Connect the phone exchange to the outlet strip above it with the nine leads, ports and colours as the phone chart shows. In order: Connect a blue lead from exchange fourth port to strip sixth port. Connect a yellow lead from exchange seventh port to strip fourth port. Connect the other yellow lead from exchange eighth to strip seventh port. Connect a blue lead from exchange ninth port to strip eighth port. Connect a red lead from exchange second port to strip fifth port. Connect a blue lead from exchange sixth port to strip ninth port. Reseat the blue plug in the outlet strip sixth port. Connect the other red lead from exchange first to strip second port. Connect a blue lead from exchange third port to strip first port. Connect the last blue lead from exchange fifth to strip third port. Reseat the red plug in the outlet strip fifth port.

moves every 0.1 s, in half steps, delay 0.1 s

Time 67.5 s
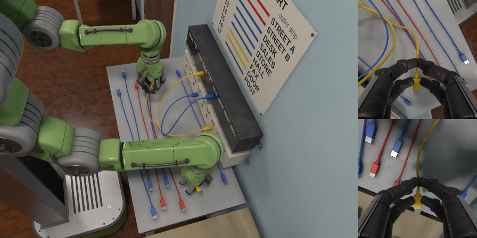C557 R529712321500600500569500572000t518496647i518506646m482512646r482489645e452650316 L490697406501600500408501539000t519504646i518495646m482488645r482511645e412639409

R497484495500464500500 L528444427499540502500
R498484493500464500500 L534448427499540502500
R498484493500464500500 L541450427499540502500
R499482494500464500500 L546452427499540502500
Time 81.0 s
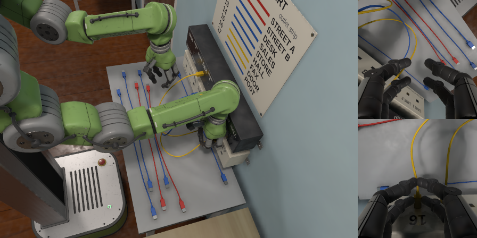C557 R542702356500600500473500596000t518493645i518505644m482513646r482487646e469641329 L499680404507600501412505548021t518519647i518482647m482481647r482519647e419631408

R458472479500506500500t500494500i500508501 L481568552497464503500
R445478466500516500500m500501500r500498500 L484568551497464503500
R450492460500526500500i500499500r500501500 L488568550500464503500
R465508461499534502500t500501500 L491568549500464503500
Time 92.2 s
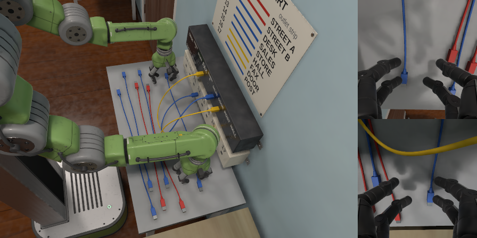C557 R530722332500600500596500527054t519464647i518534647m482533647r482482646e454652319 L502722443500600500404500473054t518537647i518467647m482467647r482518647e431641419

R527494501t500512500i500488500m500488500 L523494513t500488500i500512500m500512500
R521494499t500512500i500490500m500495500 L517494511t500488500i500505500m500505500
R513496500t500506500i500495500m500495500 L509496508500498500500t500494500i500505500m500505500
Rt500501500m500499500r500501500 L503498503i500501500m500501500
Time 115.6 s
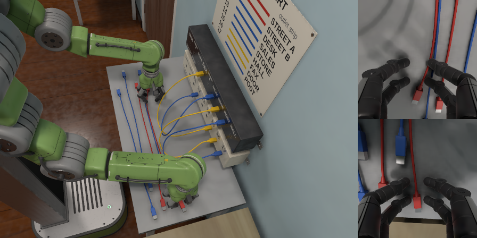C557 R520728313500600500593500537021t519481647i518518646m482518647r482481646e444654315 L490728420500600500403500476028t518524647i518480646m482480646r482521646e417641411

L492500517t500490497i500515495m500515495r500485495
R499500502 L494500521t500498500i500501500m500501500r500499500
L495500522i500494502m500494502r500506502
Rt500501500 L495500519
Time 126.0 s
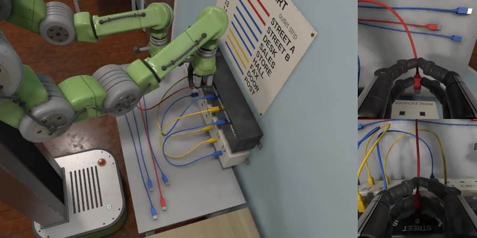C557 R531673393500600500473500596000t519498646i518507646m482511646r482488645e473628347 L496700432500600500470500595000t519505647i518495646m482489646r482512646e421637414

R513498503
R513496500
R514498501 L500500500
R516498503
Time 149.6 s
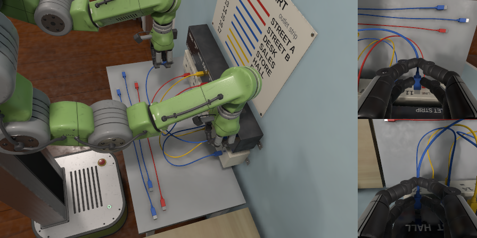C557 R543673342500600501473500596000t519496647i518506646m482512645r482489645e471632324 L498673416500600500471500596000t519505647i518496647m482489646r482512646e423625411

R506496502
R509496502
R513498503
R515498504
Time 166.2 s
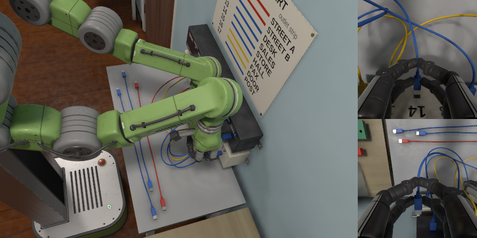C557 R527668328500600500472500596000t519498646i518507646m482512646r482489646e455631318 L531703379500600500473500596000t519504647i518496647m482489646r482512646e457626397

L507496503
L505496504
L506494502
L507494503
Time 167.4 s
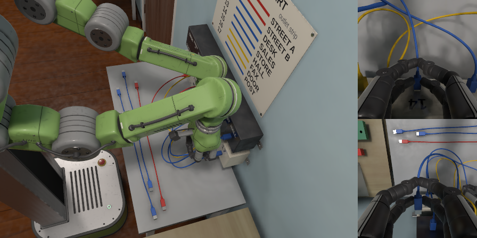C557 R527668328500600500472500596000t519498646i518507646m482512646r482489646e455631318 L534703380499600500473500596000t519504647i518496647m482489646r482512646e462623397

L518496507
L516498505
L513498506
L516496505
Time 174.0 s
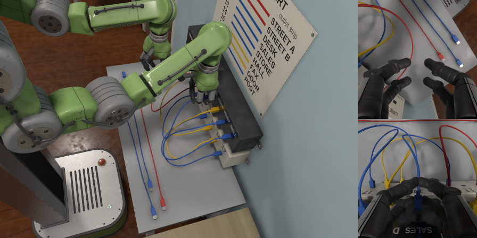C557 R532674380500600500473500596000t519498646i518507646m482512646r482489646e469630339 L494686419496600499410497544021t519518646i518482646m482482647r482519647e420627411

R504496501
R507496501
R509496502
R512498502
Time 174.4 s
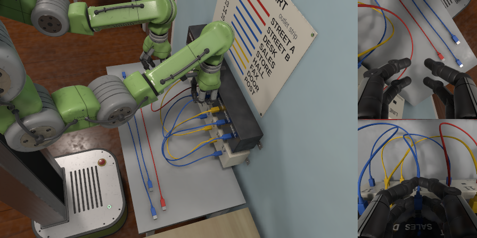C557 R533674380500600500473500596000t519498646i518507646m482512646r482489646e470629340 L494685419496600499410497544021t519518646i518482646m482482647r482519647e420627411

R513498503
R512496502
R512496502
R512496502
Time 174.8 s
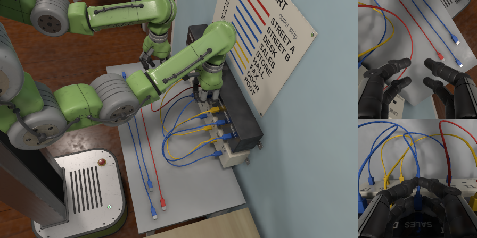C557 R534674380499600500473500596000t519498646i518507646m482512646r482489646e472629340 L494685419496600499410497544021t519518646i518482646m482482647r482519647e420627411

R513496503
R516496503
R516496503
R512496502
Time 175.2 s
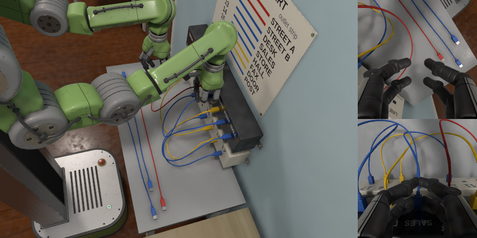C557 R536674381500600500473500596000t519498646i518507646m482512646r482489646e473628341 L494685419496600499410497544021t519518646i518482646m482482647r482519647e420627411

R513496503
R515496504
R517496504
R519496505
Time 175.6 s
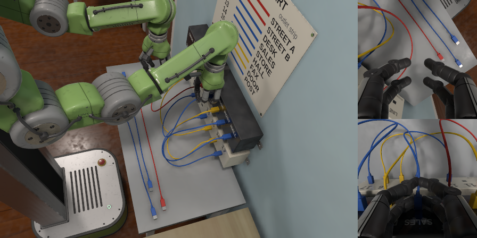C557 R536674381499600500473500596000t519498646i518507646m482512646r482489646e473628341 L493685419496600499410497544021t519518646i518482646m482482647r482519647e420627411

R504502501500500500500
hold
hold
hold
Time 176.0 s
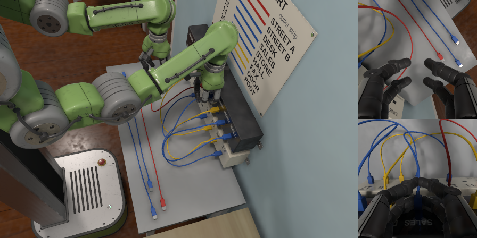C557 R536674381499600500473500596000t519498646i518507646m482512646r482489646e473628341 L494685419496600499410497544021t519518646i518482646m482482647r482519647e420627411

hold
hold
R502500501
R500500500
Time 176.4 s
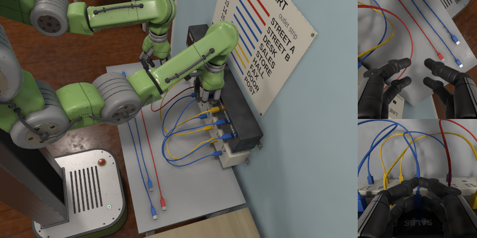C557 R536674381499600500473500596000t519498646i518507646m482512646r482489646e473628341 L494685419496600499410497544021t519518646i518482646m482482647r482519647e420627411

R497502500
R496502499
R494500498
hold
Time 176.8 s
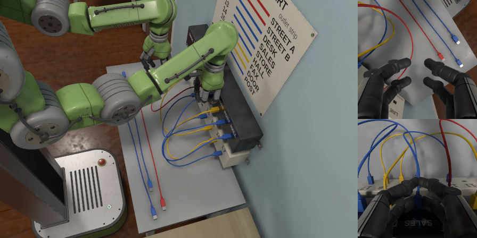C557 R535674381499600500473500596000t519498646i518507646m482512646r482489646e472628341 L494686419496600499410497544021t519518646i518482646m482482647r482519647e420627411

hold
hold
R496500499t499527481i500461471m500460474r500539473 L492516504500490500500
Rt499511491i500478486m500476487r500523487 L486534511500478500500
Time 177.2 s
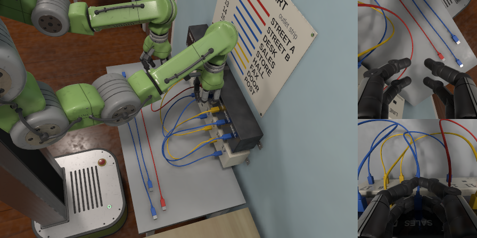C557 R535674381499600500473500596000t519498646i518507646m482512646r482489646e472629340 L494686420496600499410497544021t519518646i518482646m482482647r482519647e420627412

R497498500t499492499i500502498m500498498r500501498 L481550518503470500500
R496494499t499485501i500512501m500506501r500492501 L478556521503464500500
R490486497t500484501i500515501m500507501r500492501 L477562522503462500500
R478476492t500488501i500513502m500507501r500493501 L477562522503462500500
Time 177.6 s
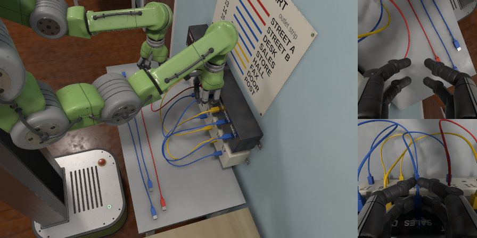C557 R535674381499600500473500596004t518489646i518509645m482514646r482486646e472628340 L491695423495600499403496525021t519518646i518482646m482482647r482519647e417630412

R460470480500504500500t500497500i500505500m500503500r500497500 L477562522503462500500
R442470466499510502500t500501500 L475560524501462498500
R439484448499522502500t500503500i500499500m500499500r500501500 L475562524501462498500
R445498435500532503500i500499500 L477560522503464500500
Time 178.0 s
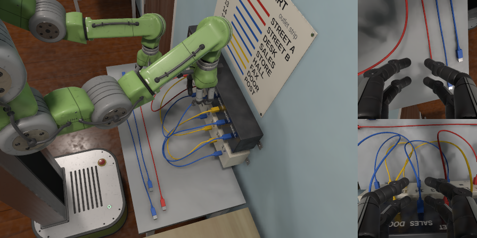C557 R528668377499600500476500597024t518480647i518520646m482519646r482481646e466628337 L486709428495600498400495497021t519518646i518482646m482482647r482519647e415634412

R454510427499538504500 L482550519503470500500
R464518427496538505500 L487536516503476500500
R470524429496538505500 L492520507
R471526430497538503500 L497506503501496498500
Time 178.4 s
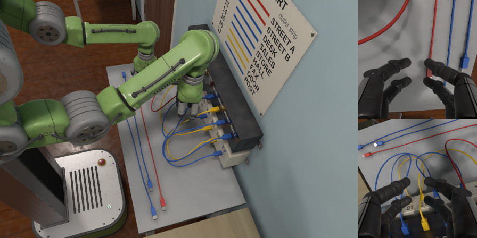C557 R518670363498600500501500600021t518482647i518519646m482519647r482481647e455632328 L482720432495600498403495475021t519518646i518482646m482482647r482519647e414637413

R473528432497538503500
R476530434497538503500
R481536438497538503500
R484540441497538503500
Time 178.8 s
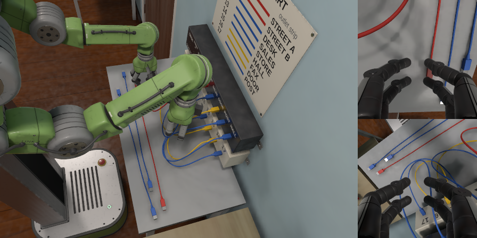C557 R513675349496600500528501596021t518482647i518519646m482519647r482481647e447637321 L482721433496600499404496473021t519518646i518482646m482482647r482519647e414637413

R485544442496538505500
R488546442495538503500
R488548444496538502500
R490548446496536502500
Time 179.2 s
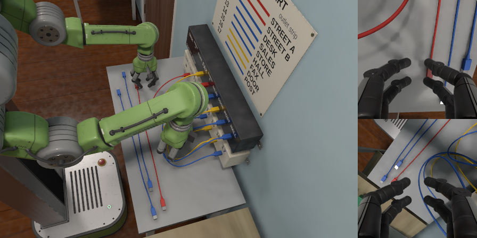C557 R510685336493600500554504584021t518482647i518519646m482519647r482481647e442643318 L482721433496600499404496473021t519518646i518482646m482482647r482519647e414637413

R492548447496536502500
R493550451496538502500
R494552454496538499500
R498554458496536499500
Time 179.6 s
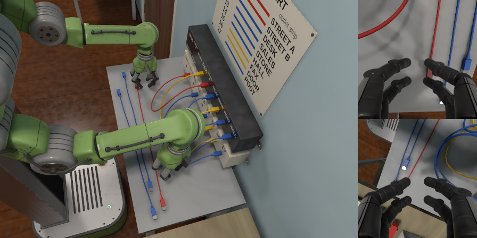C557 R508695325492600499575507566021t518482647i518519646m482519647r482481647e439649316 L482721433496600499404496473021t519518646i518482646m482482647r482519647e414637413

R502556466496536499500
R506560474496538502500
R510564485496538499500
R512564492496536499500
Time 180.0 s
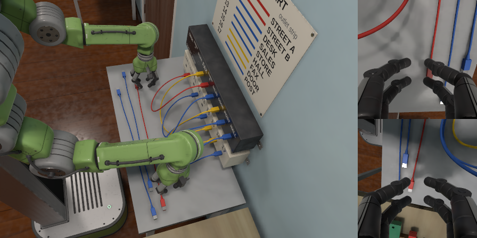C557 R509708318491600499590509543021t518482647i518519646m482519647r482481647e438653315 L482721433496600499404496473021t519518646i518482646m482482647r482519647e414637413

R511556499497530497500
R510542500497522497500
R504522501498512499500
Re500474500
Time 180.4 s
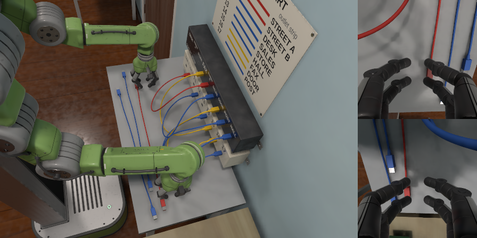C557 R512721317490600498597510521021t518482647i518519646m482519647r482481647e441655315 L482721433496600499404496473021t519518646i518482646m482482647r482519647e414637413

R497498500
hold
Re497474500
hold
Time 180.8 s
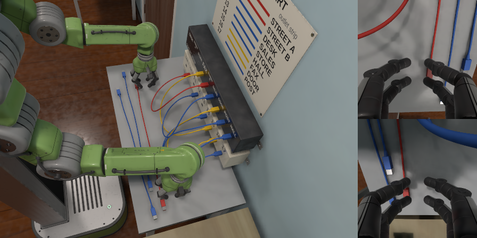C557 R512721317491600499597509520021t518482647i518519646m482519647r482481647e441655315 L482721433496600499404496473021t519518646i518482646m482482647r482519647e414637413

Le498508499
Re500504500 Le494524498
hold
hold
hold
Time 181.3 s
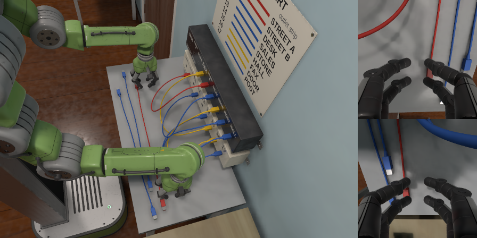C557 R512721317491600499597509521021t518482647i518519646m482519647r482481647e441655315 L482721433496600499404496473021t519518646i518482646m482482647r482519647e413640412

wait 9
B497500500
B489500500
B481500500
B482500500
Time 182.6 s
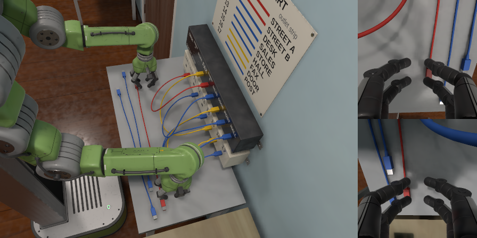C557 R511721317490600498597510521021t518482647i518519646m482519647r482481647e439655315 L481721432496600499404495473021t519518646i518482646m482482647r482519647e411640412

hold
hold
hold
R512516504500498500500e500486500 L512518502499502502500e506492502 B500500500
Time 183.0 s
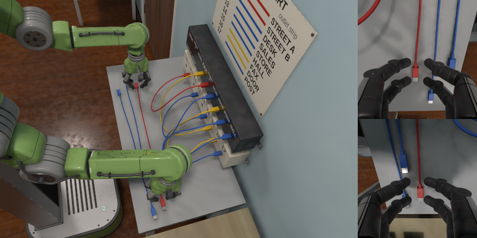C557 R504720314492600499597509521021t518482647i518519646m482519647r482481647e434655313 L475720430497600499404497473021t519518646i518482646m482482647r482519647e407640410

R506524502498498499500 L507524498
R497524500498498496500 L500524497501502498500
R493522499499498494500 L493524497
R494520498501500496500 L496520499500502497500
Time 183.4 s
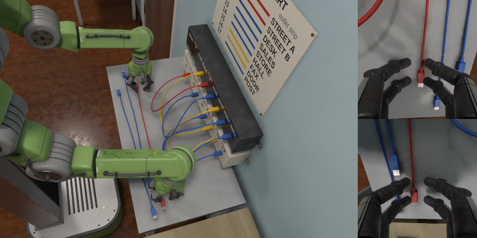C557 R507725315492600498597508522021t518482647i518519646m482519647r482481647e434654313 L477725431496600499403495474021t519518646i518482646m482482647r482519647e408640411

R498518499501500496500 L500518500
R503514500 L502516501501500498500
R502512501501500498500 L502512501
hold
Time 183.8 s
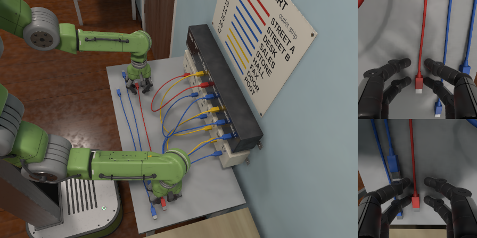C557 R506728315494600498597506522020t518482647i518518646m482518646r482481647e434654313 L477729431497600499403497475020t519518646i518482646m482483646r482519647e409641411

Li500498501m500497501
Ri500503502m500503502 Lm500496501
Ri500503502m500504502
Rt500503500i500501502m500500502r500503500 Lt500498500i500500501m500500501r500497500
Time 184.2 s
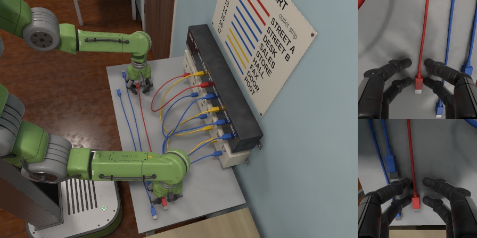C557 R507729315495600499597505522019t518482647i518516646m482516646r482481647e434654313 L477729431497600500403497475019t519518646i518483646m482484646r482518647e409641411

Rt500505500i500497501m500497501r500505500 Lt500496500i500503501m500503501r500495500
Rt500505500r500505500
Rt500505500i500496500m500496500r500505500 Lt500496501i500504501m500504501r500495500
Rt500505500i500496500m500495500r500505500 Lt500496500i500504500m500504500r500495500
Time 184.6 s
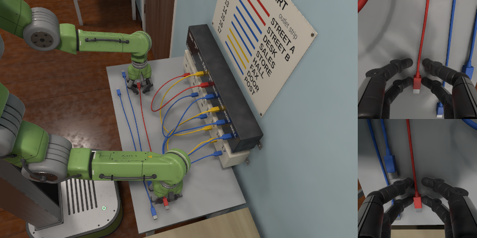C557 R507728315496600499597505522012t518486647i518514646m482514646r482485647e434654313 L478729431498600500403498475013t519515646i518485646m482486646r482515647e409641411

Rt500505500i500496501m500500501r500501500 Lt500495500i500504500m500499500r500499500
Rt500505500i500496501 Lt500495500i500505500m500499500
Rt500506500i500496500m500501500r500500499 Lt500495500i500504500
Rt500506500i500495500 L494508498t500495500i500504500r500501500
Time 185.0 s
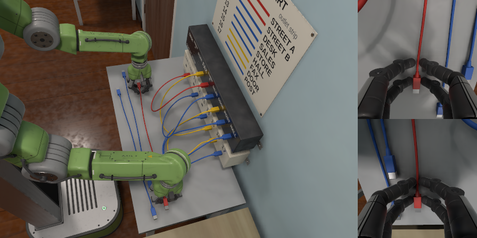C557 R507728315496600499597505522001t518492647i518510647m482514647r482486647e434654313 L477729431498600500403498475002t519509647i518490646m482485646r482513647e409641411

Rt500506499i500495500 Lt500495500i500504500
Rt500507499i500494500 Lt500495500i500505500
Rt500509496i500490496m500491497r500509497 L494508498t500494500
Rt500521488i500473485m500473487r500527487 Lt500493499i500506500
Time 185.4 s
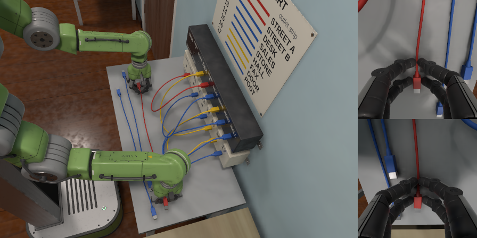C557 R507728315496600499597505522000t518494648i518510648m482514646r482487646e434654313 L477728431498600499403498475000t519507648i518490647m482485647r482514647e409641411

Rt500532478i500458470m500459474r500541474 Lt500486493i500519491m500518493r500482493
Rt500533476i500455465m500456469r500543469 Lt500474483i500535477m500534481r500465480
Ri500457467m500457470 Lt500465474i500546463m500544468r500455467
Lt500466476i500544465m500543469r500456468
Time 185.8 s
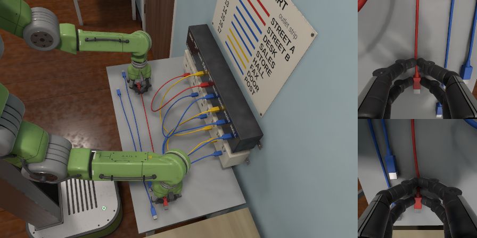C557 R507729315495600499597505522000t518497646i518507646m482512646r482489646e434654313 L477729431497600499403497475000t519502645i518494646m482488645r482511646e409641411

Li500542467m500542470r500457469
hold
hold
R494490501497500503500 L497490497499500502500t500470478
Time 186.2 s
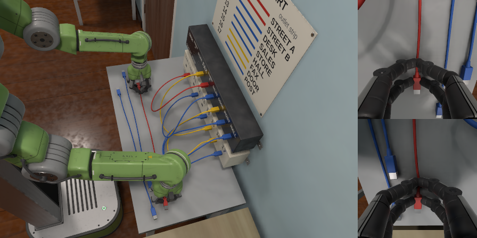C557 R507729315495600499597505522000t518497647i518507646m482512646r482489646e434654313 L477729431497600499403497475000t519502646i518494646m482488645r482511646e409641411

R493472505498498506500 L497472497
R490446515498494506500 L500450503500504503500
R476432527499488504500 L499438507500510503500
R458434548500478503500 L501444514499518502500
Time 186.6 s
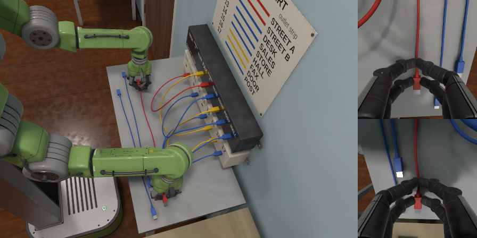C557 R505721317492600497596509525000t518497647i518507646m482512646r482489646e434654314 L477722431496600499403496477000t519502646i518493646m482488645r482511646e408640411

R444442566503468503500 L501458521497526500500
R442452574504464501500 L504468524498528499500
R445458577504462501500 L505476525500528500500
R454462579504462501500 L504484527500530500500
